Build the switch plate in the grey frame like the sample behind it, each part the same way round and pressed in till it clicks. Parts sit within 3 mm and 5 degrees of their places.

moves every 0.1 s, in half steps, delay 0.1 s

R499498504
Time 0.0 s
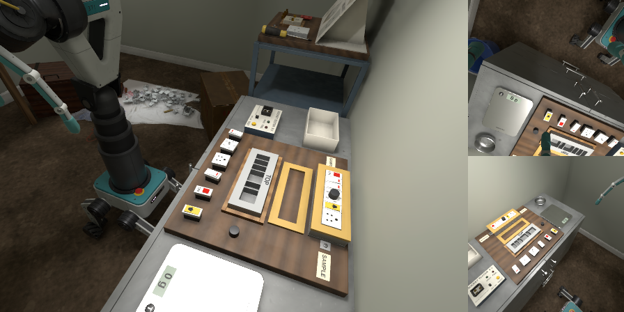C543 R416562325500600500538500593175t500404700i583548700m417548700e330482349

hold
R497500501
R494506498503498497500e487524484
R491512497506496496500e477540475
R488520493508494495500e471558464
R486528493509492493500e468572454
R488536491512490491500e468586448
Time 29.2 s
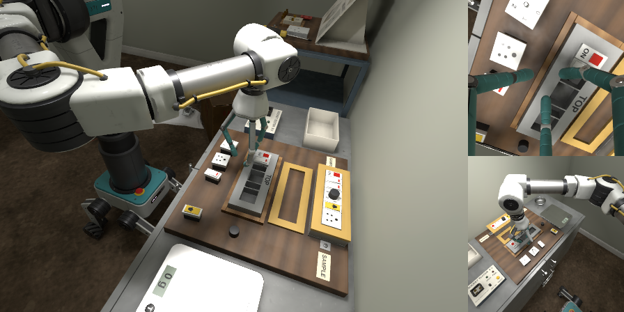C543 R511617374500600500593500463040t500474699i523513699m477513700e437550324

R399514474499506502500
R420520479499506502500
R443520486
R469514493
hold
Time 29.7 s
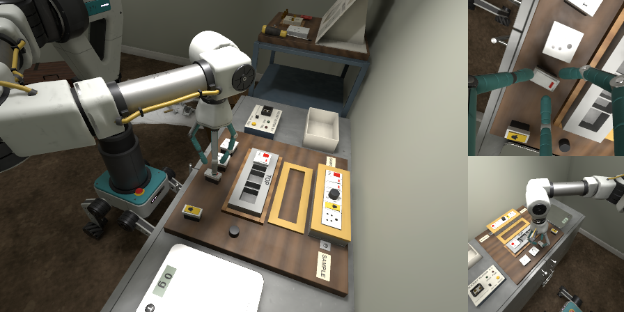C543 R492620368501600500591499458040t500474699i523513699m477513700e421551314

R495502502
hold
hold
hold
R499508504
R499518504502502501500
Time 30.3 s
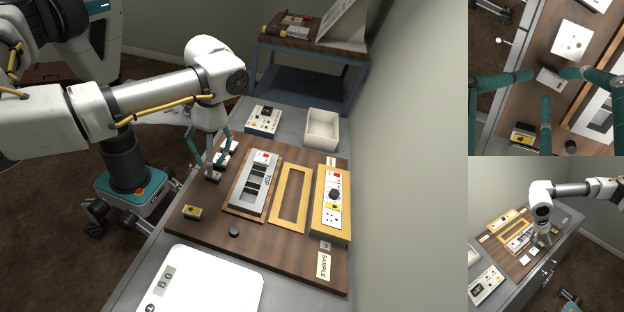C543 R490621368500600500591500458040t500474699i523513699m477513700e420551314

R499524504
R499524502
R499518502
R499514502
hold
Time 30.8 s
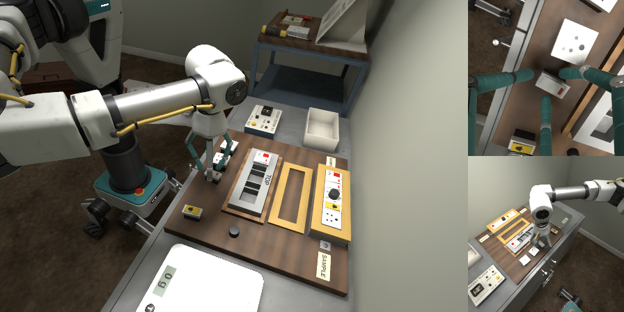C543 R490626368500600501590501457040t500474699i523513699m477513700e420553314

hold
hold
Rt500502500i498499500m503498499
Rt500507500i493496500m508496499
Rt500511500i490494500m511494500
Rt500502500i499499500m501500500
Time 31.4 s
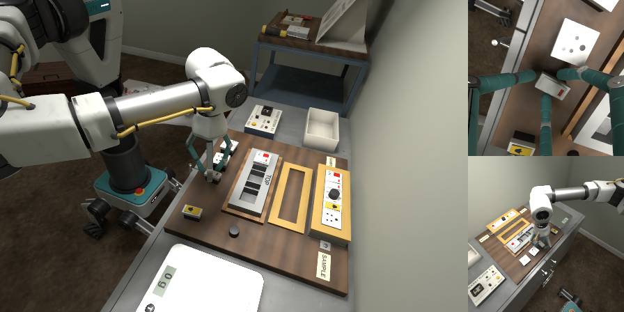C543 R490627368500600501590501457029t500479699i519511699m483510699e420554314

Rt500502499i495497498m505497498
Rt500504498i492496497m508496497
hold
Rt500505499i492496498
hold
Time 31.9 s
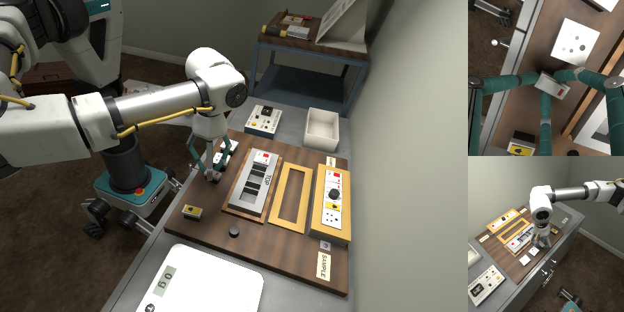C543 R490627368500600501590501457023t500483698i517509699m485508699e420554314

hold
R499476504
R502454505498498499500
R524430509498496495500m508496498
R552424515495492492500
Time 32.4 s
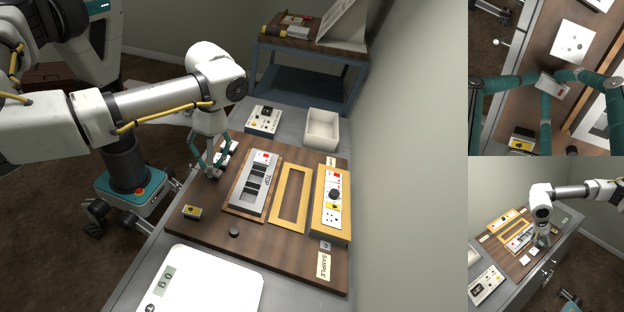C543 R490623368500600500591500458023t500483699i517509699m485508699e420553314

R588436522495490490500
R612456526493490489500
R622476528493490489500
R616492527495490490500
R594504522495492490500
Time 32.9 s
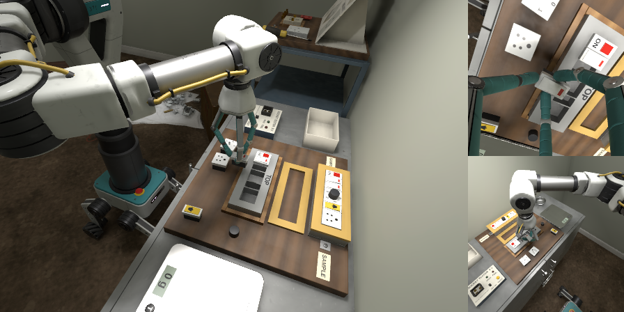C543 R510613372507600497593493464023t500483699i517509699m485508699e432548321

R568514517497494490500
R541520511498496493500
R519522507
R507522505
R501518504t500504499i491497497m508497497
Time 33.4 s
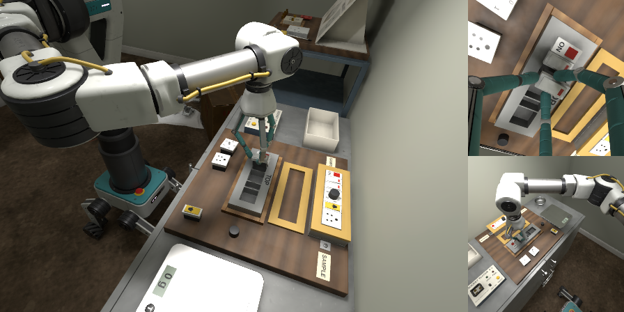C543 R522616374511599496594488467023t500483699i517509699m485508699e441549327

R498512506
hold
hold
R499498502
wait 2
R499498502499498502500
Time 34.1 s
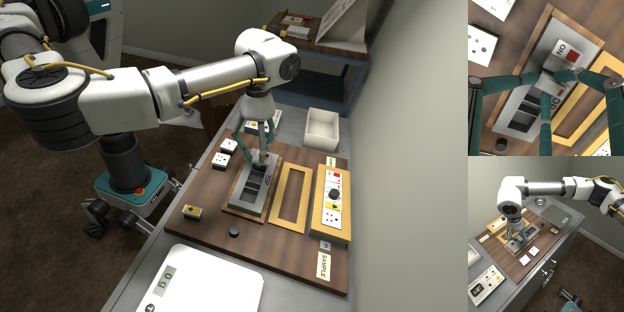C543 R522619375511599496594488468023t500483699i516509699m485508699e441550327

R501498503501498503500
R501502503
R499504502
R497504503501500503500
R497502503501500504500
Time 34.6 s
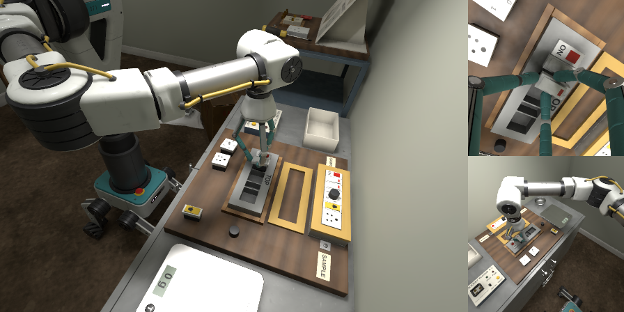C543 R523620375510599497594489468023t500483699i516509699m485508699e441551327

R501502503503500510500
R504502501503500514500
R506502500505500515500
R507502498504500512500
hold
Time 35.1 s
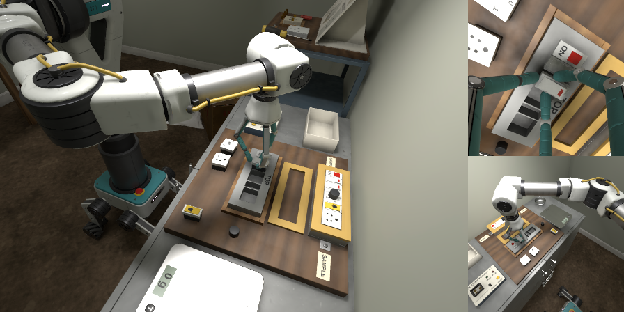C543 R523621375502600499595498468023t500483699i516509699m485508699e444551330

R504500501
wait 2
R499498502
Ri492497498m509498497
Rt500502500i496498499m505499499
Rt500499500i499500500m500500501
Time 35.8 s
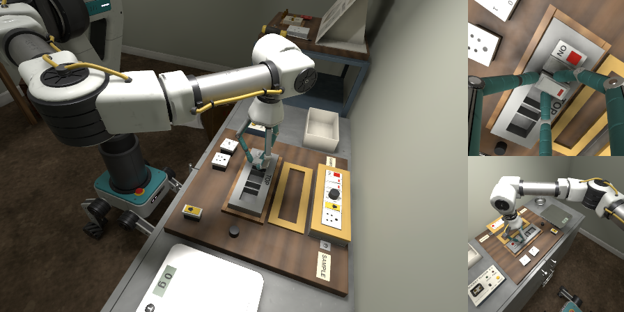C543 R523621375500600500595500468023t500483699i516509699m485508699e445552331

Ri501501500m499500500
Rt500499500i501501500m499501500
Rt500498500i502501500m498501500
Rt500497500i502502500m498502500
Rt500496500i503502500m496502500
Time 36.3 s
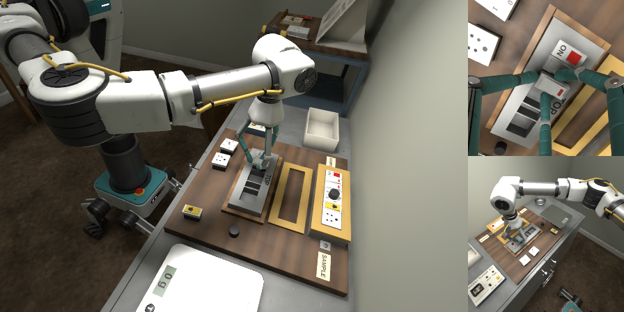C543 R523621375500600500595500468027t500481699i518510699m483509699e445552331

Rt500496500m497502500
Ri502501500m498502500
Ri501501500
R499488502m499501500
R499474502499502502500t500499501
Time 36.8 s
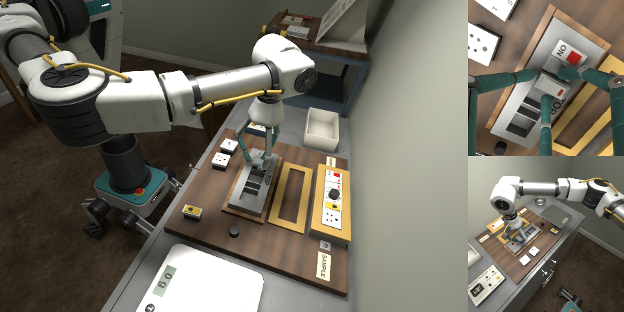C543 R523621375500600500595500468036t500476699i522512699m479512699e445552331

R501464503t500504501i495498500m505497500
R504470501t500510500i490495500m510494500
R508480501t500513500i490494500m510494500
R511492500t500503500i499499500m501500500
R510496502t500505498i494496498m506497498
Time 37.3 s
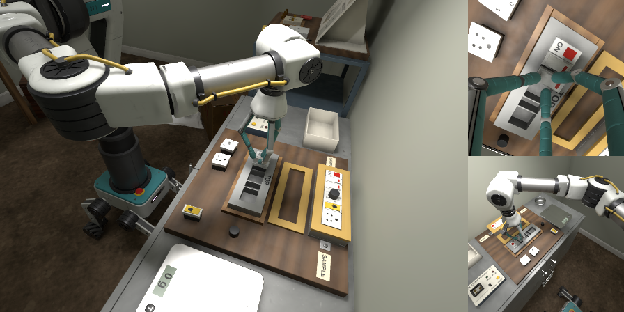C543 R524616374500600500595500467015t500487700i512507699m488507699e446549332

R506498502t500503500i498499500m502499500
R502500501i497498501m503498501
R500502500t500498501i501501501m499501501
R499506502t500504499i494496498m506496498
R499510502t500502500i498499500m502499500
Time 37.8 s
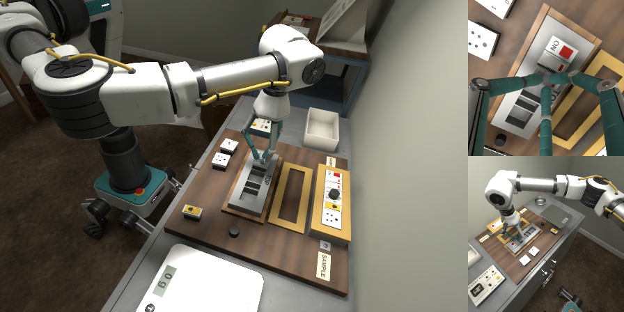C543 R525616374499600500595500467010t500488699i510506699m490506700e447549332

R499514502t500504499i496498499m504497499
R499522502t500499501i501501501m498501501
R499528502i501501501
R497534501i502501501
R499534502
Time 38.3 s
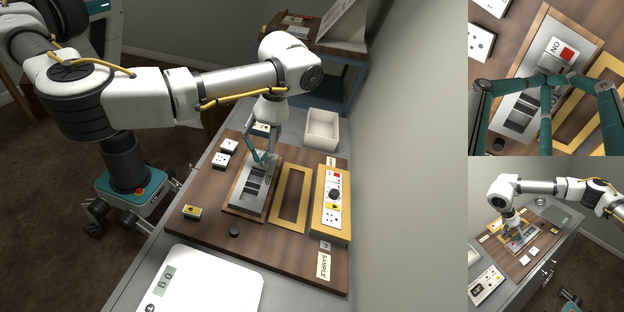C543 R525620374500600500595500467003t500492699i507504699m493504699e447551332

R497532501i503502501m498502501
R500534500t500498501m497502502
Rt500497501i503502502
Ri504502503
Rm497503503
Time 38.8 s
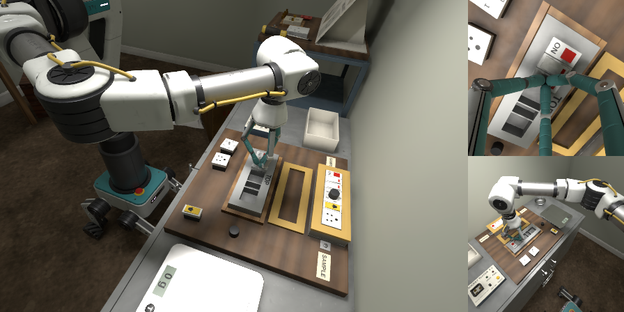C543 R525621374500600500595500467003t500491699i506503698m493503698e447552333

Ri505503503
Rm496504503
R497520501t500494501i508506503m493507503
R497500501t500487501i515510503m487511503
R493480506t500479501i522514503m479515503
R478468526500504500500t500474500i530518503m472519503e494480493
R454466556500506500500t500484499i528517500m479512500
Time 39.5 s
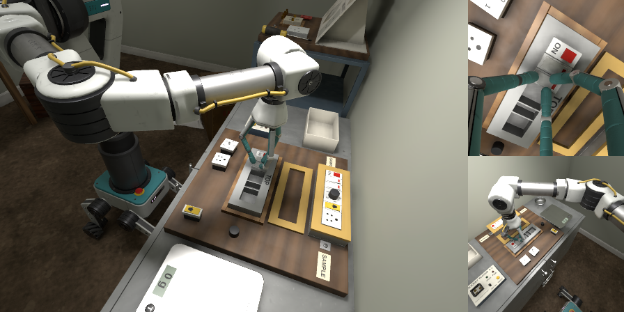C543 R525621374500600500595500467027t500477700i515509699m484511700e447552333

R430474581498508499500i511506499m493503499
R416490595500508500500t500499500i498498499m501498499
R416504595500508500500t500501500i493495499m503497499
R423512589500508500500i495497500
R438520571
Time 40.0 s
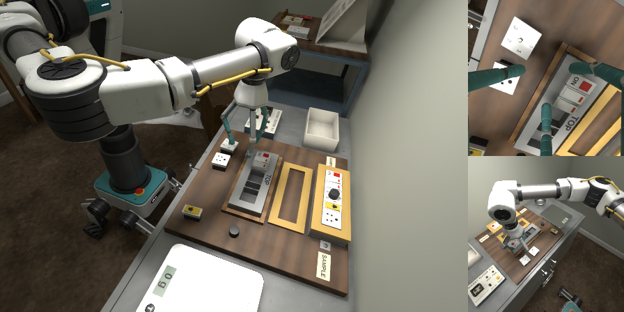C543 R513617388500600500593499463065t500462699i535520699m467520700e445550331

R455522554501504503500
R474518531
hold
hold
hold
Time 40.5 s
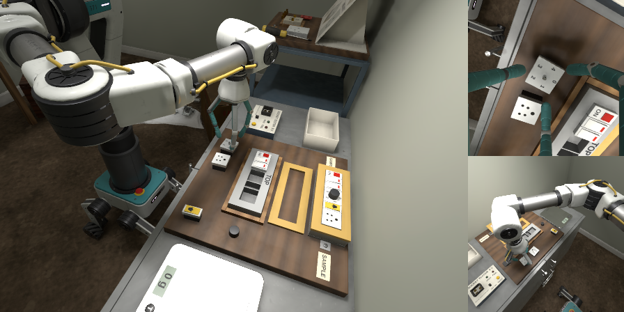C543 R504621398500600500592500460063t500462699i533519700m467519699e446552332

hold
R497508503500502500500
R497518503
R497526503
R499524504
R499520502
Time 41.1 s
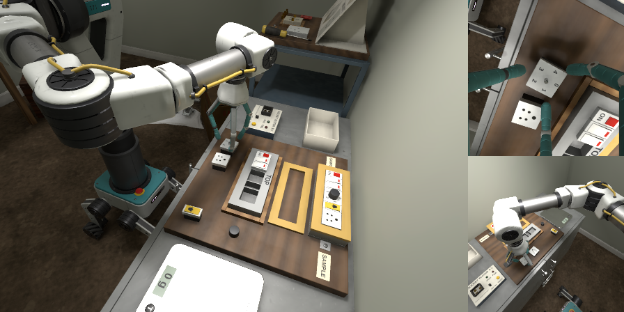C543 R503624399499600500591501459063t500462699i533519700m467519699e446554332

R499514502
hold
hold
hold
Rt500505500i495497500m504497500
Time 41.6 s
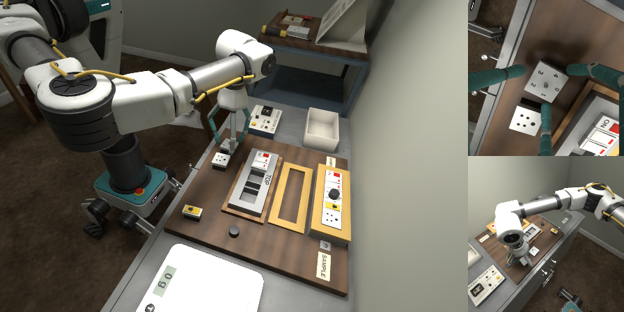C543 R503627399500600500591500459063t500462699i533519700m467519699e445555332

Rt500511500i490494500m509495500
Rt500506500i495497499m505497500
Rt500503499i494497498m505497499
Rt500503499i491496498m509496498
hold
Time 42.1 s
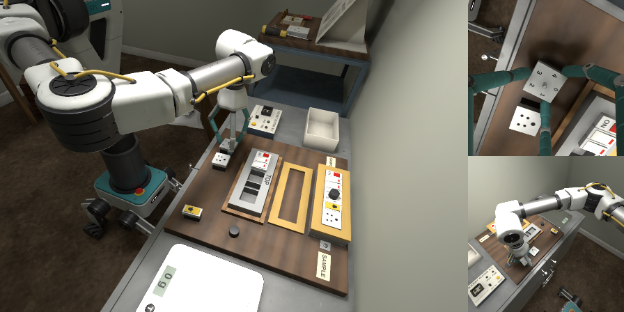C543 R503627399500600500591500459049t500470699i528515699m472515699e445555332

hold
Ri492497498m508497498
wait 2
R499480504
R502460501499500497500
R509436488498498495500
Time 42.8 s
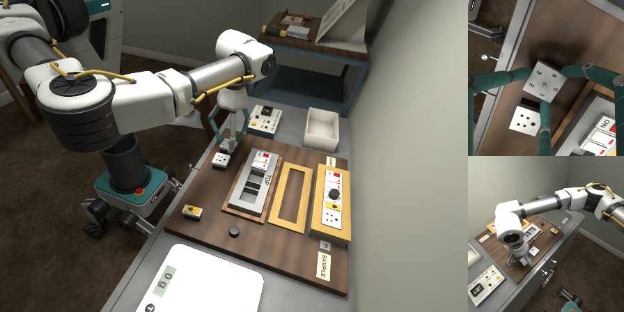C543 R503627399499600500591501459048t500471699i527515699m472515699e446555332

R518426468498496495500
R533432440496494494500
R546450415496494494500
R554468398496494492500
R558482394497492490500
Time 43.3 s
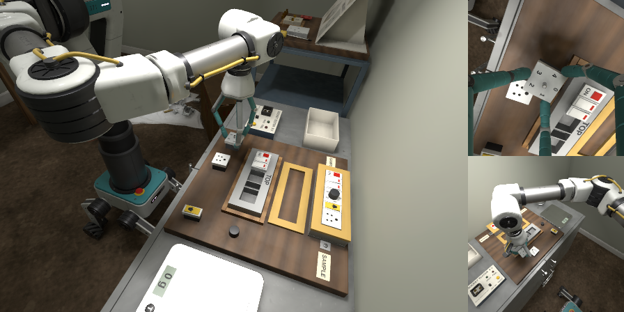C543 R508614390503600498592496462048t500471699i527515699m472515699e443548329

R555490397497492490500
R551498408496494492500
R540506425496496494500
R530512447496496494500
R517518472
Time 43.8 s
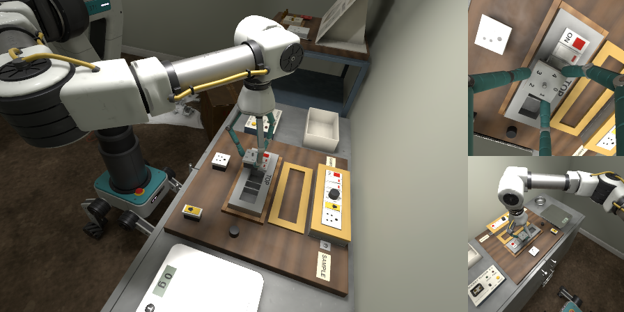C543 R520613369508600497594491466048t500471699i527515699m472515699e439547325

R506522489
R502522501
R501520504
hold
hold
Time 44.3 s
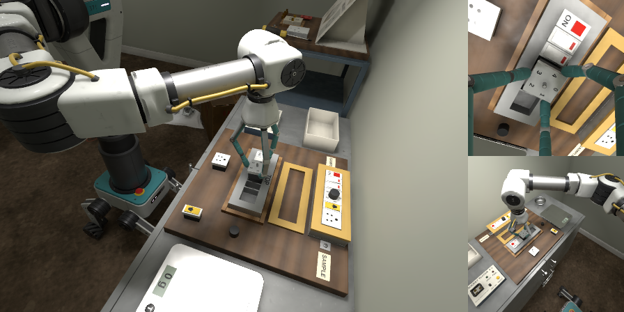C543 R523617366510599496594489467048t500471699i527515699m472515699e438549325

hold
hold
R499500502502500501500
R497502501
R497504501
R497504503
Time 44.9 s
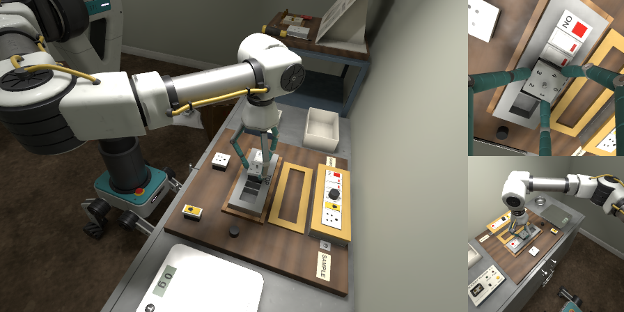C543 R523619366510599497594490467048t500471699i527515699m472515699e438550325

R497504503501500503500
R499502504501500504500
R501502503503500510500
R504502501503500514500m508498498
R506504500505500515500
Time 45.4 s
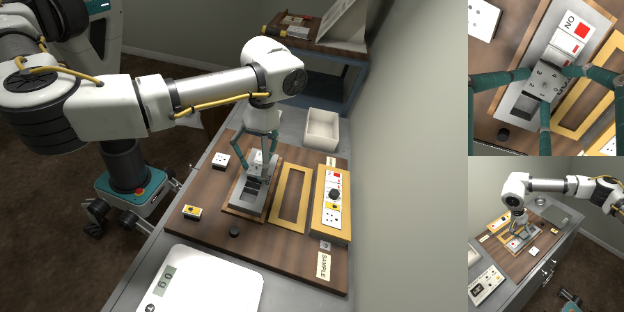C543 R522620366506600498594493467048t500471699i527515699m472515699e439551325

R508506501504500512500
hold
hold
hold
hold
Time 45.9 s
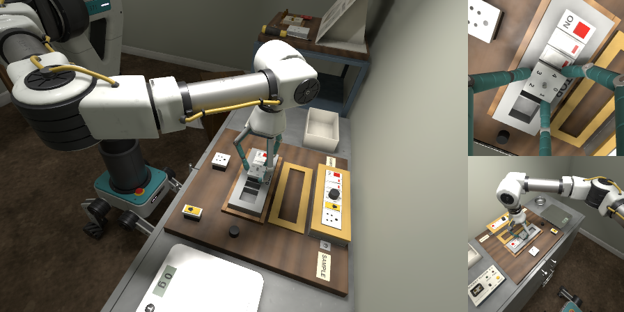C543 R523621366500600500594500467048t500471699i527515699m472515699e442551328

R499498502t500501499i496499499m504499499
Rt500499500i499500500m500500501
Ri501500500m499500500
Rt500498500i502501500m499501500
Rt500498500m499501499
Rt500497500i503502500m498502500
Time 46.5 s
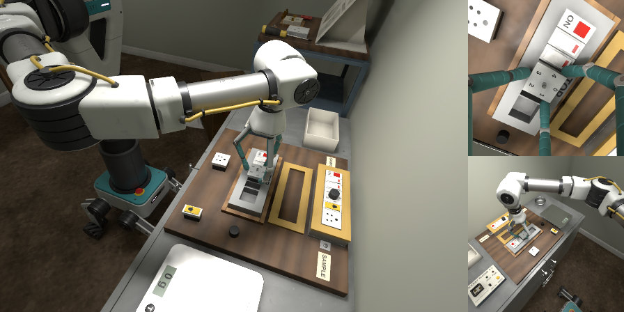C543 R523621366500600500594500467052t500469699i528515699m470515699e442551328

Rt500497500i504503500
Ri504503500
Ri503502500
Ri501500500
R499490502i499500500
R499476502
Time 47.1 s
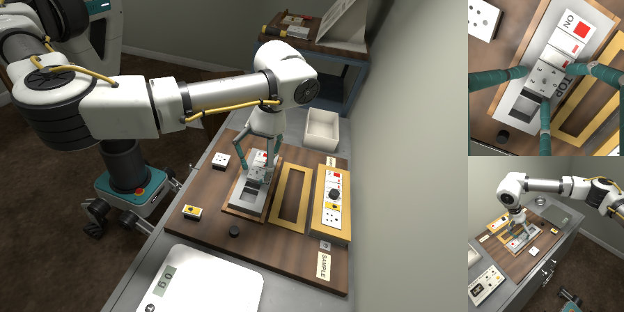C543 R523621366500600500594500467059t500465699i533518699m468517699e442551328

R499470502t500504501i496499500m505498500
R497472503t500510501i491496500m510496500
R494484504t500511500i490495500m511495500
R494492504t500511500i490494500m510494500
R494498504t500505500i491495500m504498500
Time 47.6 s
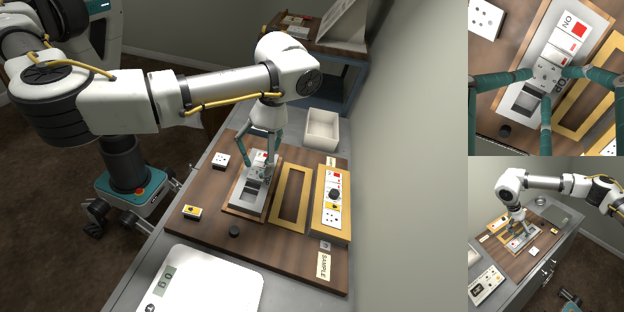C543 R523617366500600500594500467040t500475699i524514699m477513699e442549328

R497502503t500504500i497498500m504498500
R499506504t500501500i501500500m501500500
R499510502t500505499i496498499m506496499
R499516502t500501500i499499500m501499500
R499522502t500502499i497499499m503498499
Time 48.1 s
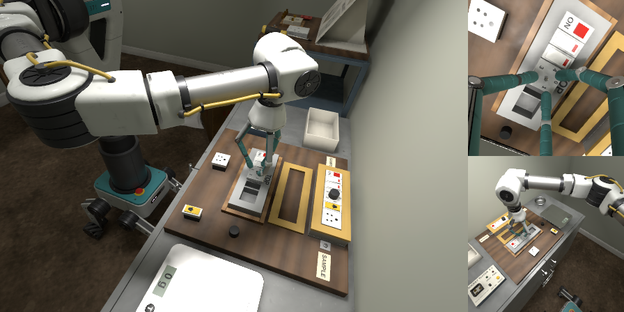C543 R522618366500600500594500467025t500482699i518510699m484509699e442550328

R497526501t500498501i500500501m498501501
R497528501
R499524504
R499526504
R499528502
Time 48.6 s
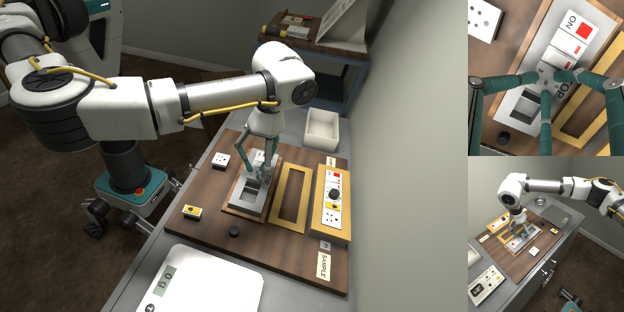C543 R522622366500600500594500467022t500483699i516509699m485508699e442552328

hold
Rt500499501i501500501m498502501
Rt500498501
hold
hold
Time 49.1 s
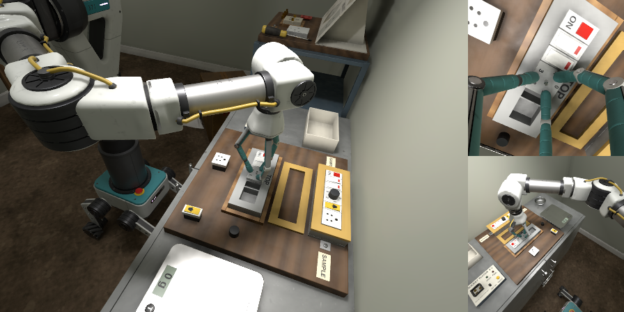C543 R522622366500600500594500467022t500483699i515509699m485508699e442552328

R499498504t500490501i508503502m491506502
R494476500t500487501i511505502m489508502
R474466488499498502500t500486502i512506502m487509502
R451462471t500497500i508505501m492505501
R421470454500496500500t500503499i499500499m501499499
R403484439500496500500t500504499m504497499
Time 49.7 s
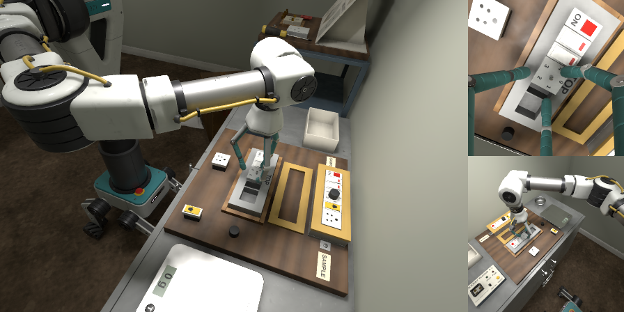C543 R520619364499600500595501468049t500469700i527515701m473517700e439550326

R391494432500494500500i497498499e392494435
R385500430i498499500m502498500
R385502430500494500500
R387506431
R397510437499496502500
